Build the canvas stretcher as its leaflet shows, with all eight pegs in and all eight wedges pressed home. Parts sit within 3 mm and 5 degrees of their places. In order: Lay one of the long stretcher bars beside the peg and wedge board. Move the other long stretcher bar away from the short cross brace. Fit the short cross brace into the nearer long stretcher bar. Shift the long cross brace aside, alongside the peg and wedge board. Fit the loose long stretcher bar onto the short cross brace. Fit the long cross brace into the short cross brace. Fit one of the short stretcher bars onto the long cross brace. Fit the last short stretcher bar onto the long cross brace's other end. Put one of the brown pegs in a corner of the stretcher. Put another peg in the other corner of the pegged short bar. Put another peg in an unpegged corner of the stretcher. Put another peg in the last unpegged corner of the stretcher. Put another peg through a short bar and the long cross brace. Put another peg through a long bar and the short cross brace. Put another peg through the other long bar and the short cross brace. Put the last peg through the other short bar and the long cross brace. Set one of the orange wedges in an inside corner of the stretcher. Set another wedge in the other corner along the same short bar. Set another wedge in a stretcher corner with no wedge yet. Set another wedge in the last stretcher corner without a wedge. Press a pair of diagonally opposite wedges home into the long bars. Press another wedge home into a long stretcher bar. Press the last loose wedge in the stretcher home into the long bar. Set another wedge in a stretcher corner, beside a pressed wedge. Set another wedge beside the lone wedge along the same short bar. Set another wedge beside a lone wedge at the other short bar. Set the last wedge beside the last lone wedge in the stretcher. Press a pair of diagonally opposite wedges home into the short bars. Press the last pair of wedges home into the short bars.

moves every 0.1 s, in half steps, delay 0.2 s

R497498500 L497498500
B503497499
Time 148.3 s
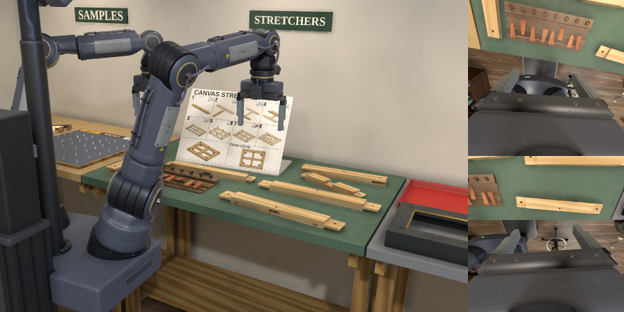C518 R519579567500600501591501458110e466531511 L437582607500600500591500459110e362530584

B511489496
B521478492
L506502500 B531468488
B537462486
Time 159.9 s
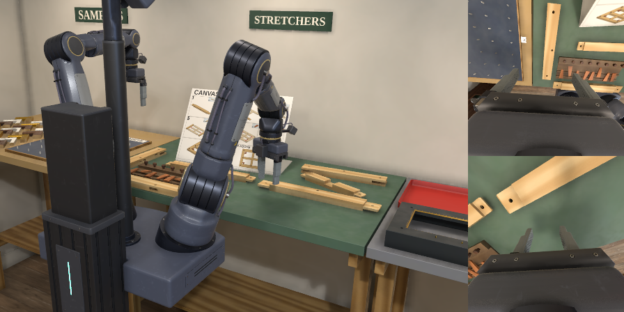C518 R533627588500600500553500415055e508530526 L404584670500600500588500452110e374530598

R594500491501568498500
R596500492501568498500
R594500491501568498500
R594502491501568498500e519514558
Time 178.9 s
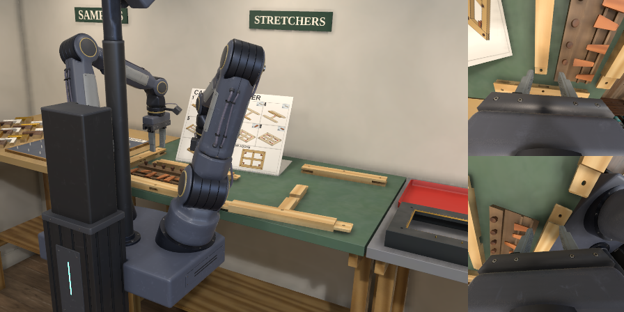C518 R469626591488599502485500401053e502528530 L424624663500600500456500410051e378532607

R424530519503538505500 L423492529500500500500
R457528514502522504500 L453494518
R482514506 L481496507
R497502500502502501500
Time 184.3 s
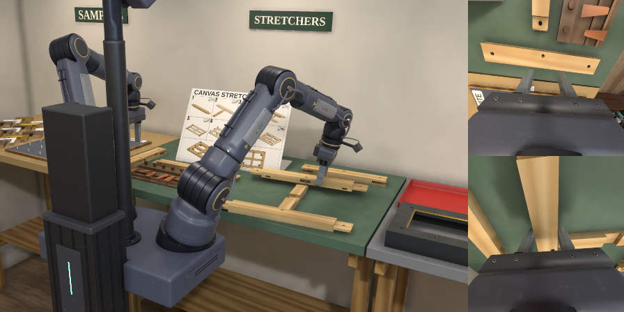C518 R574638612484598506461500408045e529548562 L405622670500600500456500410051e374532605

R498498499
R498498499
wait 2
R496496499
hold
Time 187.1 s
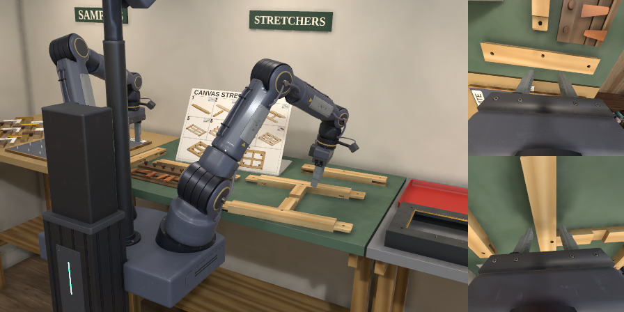C518 R566631607485599507461500408055e522540554 L405622670500600500456500410051e375532605

R391488542497502495500
R389496542497502495500
R389500542498500496500
R391500539500502494500
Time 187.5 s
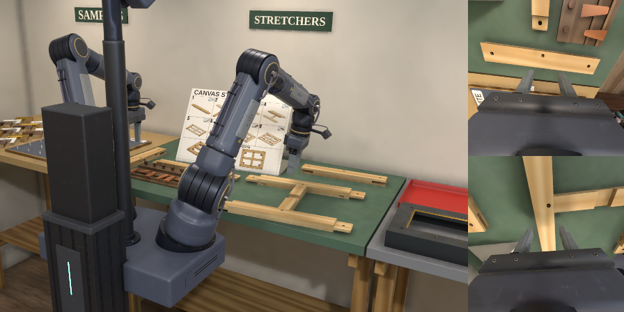C518 R544627615489599505459500409055e513535553 L405622670500600500456500410051e375532605

R390498541500502494500
R390498541498502496500
R390500541497502495500
R390500541497502495500
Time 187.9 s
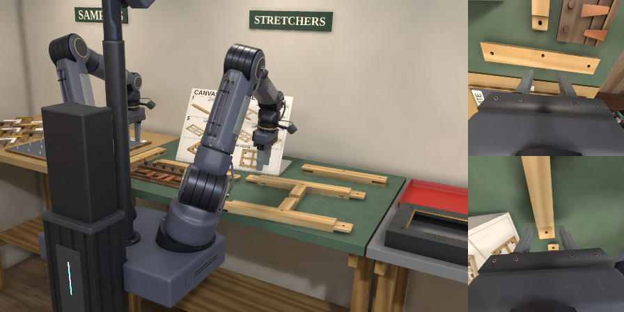C518 R520627625493600504458500409055e504533556 L405622670500600500456500410051e375532605

R389498542498502496500
R389498542498502496500
R391502539498502496500
R398506537498502496500
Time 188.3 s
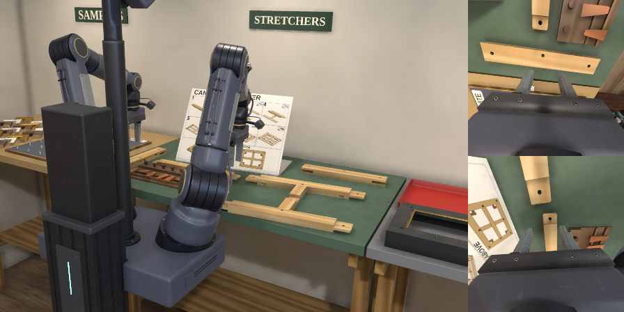C518 R496627634497600501457500410055e494534563 L405622670500600500456500410051e375532605

R417516530500500497500
R441528521500500497500
R468528510
R489512504
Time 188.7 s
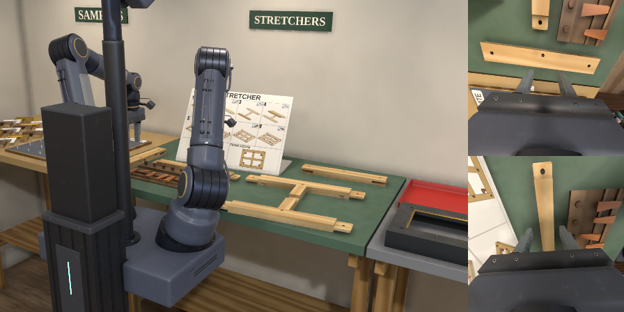C518 R478630641500600500456500410055e485536570 L405622670500600500456500410051e375532605

hold
hold
hold
hold
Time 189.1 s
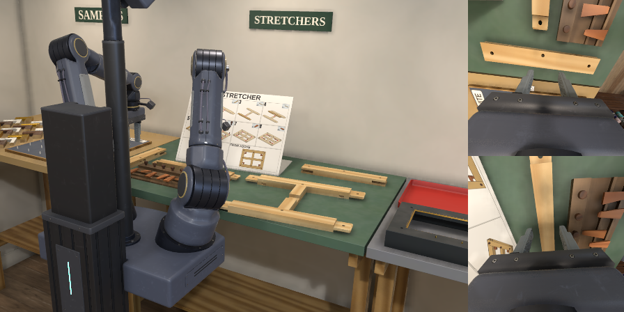C518 R476633642500600500456500410055e482538573 L405622670500600500456500410051e375532605

hold
R504500495
hold
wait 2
R500498497500500500493
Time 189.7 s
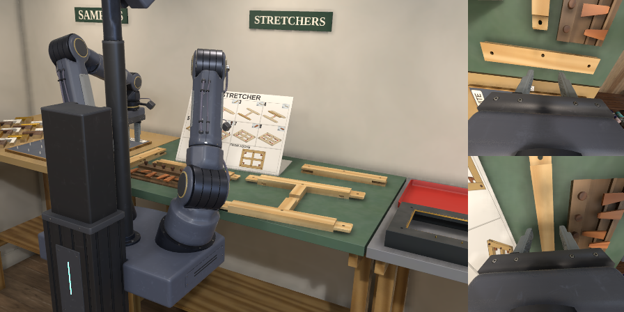C518 R476633642500600500456500410055e483537573 L405622670500600500456500410051e375532605

hold
hold
hold
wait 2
R501506498
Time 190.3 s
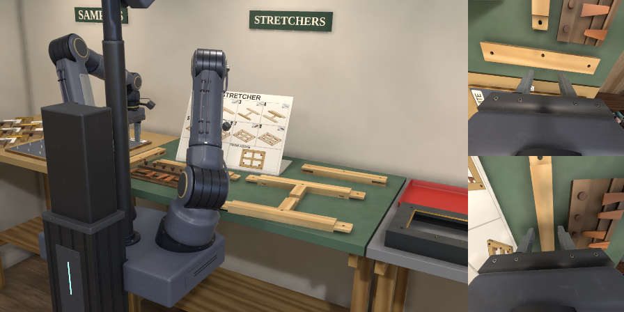C518 R476633641500600500456500410048e482537573 L405622670500600500456500410051e375532605

R501520498
R500530497
R498532496
R500524497
R500512497
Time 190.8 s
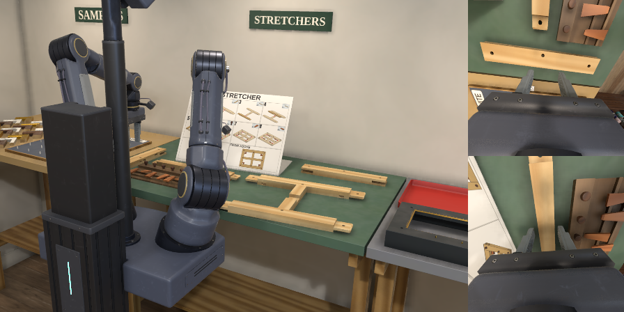C518 R476638642500600500456500410048e482539575 L405622670500600500456500410051e375532605

hold
R500498497
hold
R501498498502500501460
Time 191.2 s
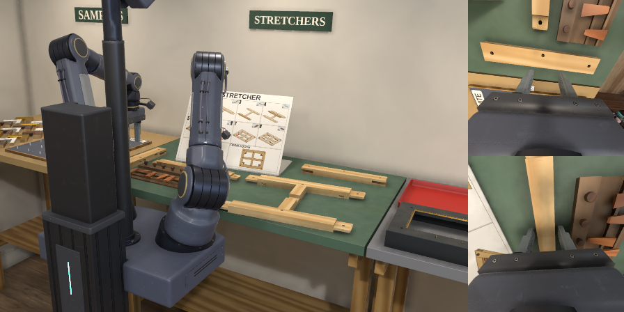C518 R476640641500600500456500410048e482539576 L405622670500600500456500410051e375532605

R501498498502500501460
R503498497500500500460
hold
R500500497500500500460
R500500497500500500490
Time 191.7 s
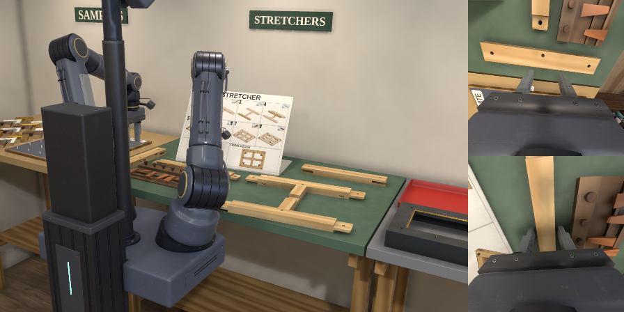C518 R476640642500600500456500410036e482539576 L405622670500600500456500410051e375532605

R500488497500500500490
R500468497500500500490
R513448488
R536440470
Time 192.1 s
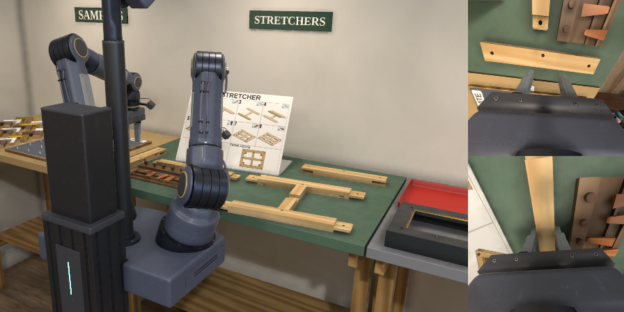C518 R476639641500600500456500410033e482539575 L405622670500600500456500410051e375532605

R561452449
R581474435500498500500
R590490427
R592496426500498500500
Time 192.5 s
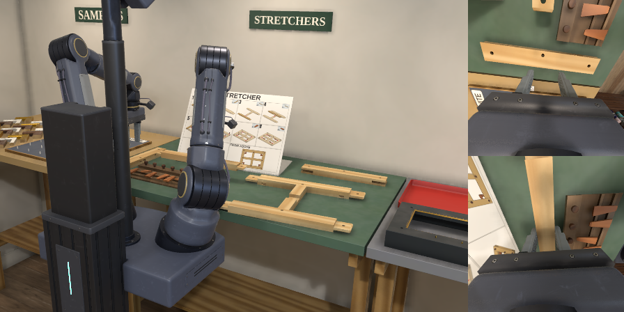C518 R485628634500600500456500410033e489533562 L405622670500600500456500410051e375532605

R594498422500498500500
R594498422
R594498422500498500500
R593498424
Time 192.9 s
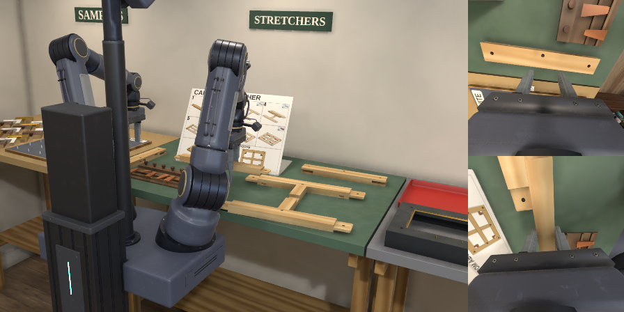C518 R505628618500600500458500409033e499530548 L405622670500600500456500410051e375532605

R592498426498498499500
R593498424498498499500
R590498424500498500500
R593498424500498500500
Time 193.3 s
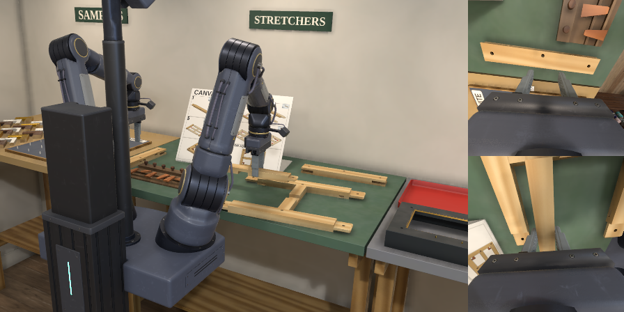C518 R526628601500600500459500409033e506529536 L405622670500600500456500410051e375532605

R592498426498498499500
R586500429498498499500
R577506437
R565516445500498500500
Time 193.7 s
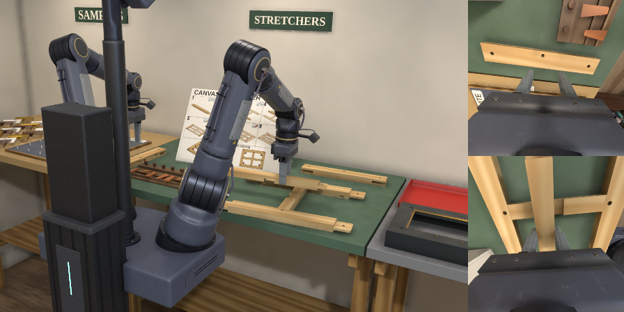C518 R546628585500600500461500408033e508530529 L405622670500600500456500410051e375532605

R544524464
R519526484
R503518497
hold
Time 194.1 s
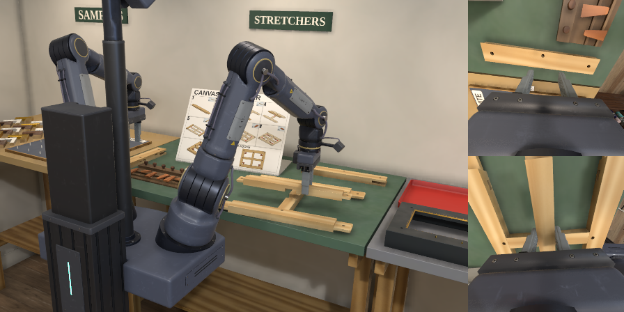C518 R558632575500600500462500408033e511531531 L405622670500600500456500410051e375532605

R498500499
hold
hold
hold
hold
